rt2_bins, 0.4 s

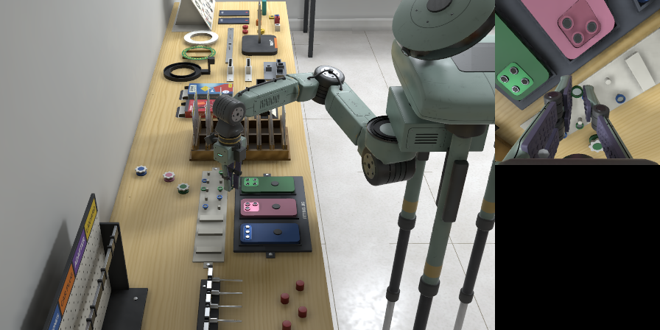R 648 -115 70, 1 0 -100, 61 79 0, 14. Base. Camera 591 1365 1120, 0 -83 -55, -100 0 -1

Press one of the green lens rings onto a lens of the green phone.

0 82 75 121 129 128 109 236 128 128 128
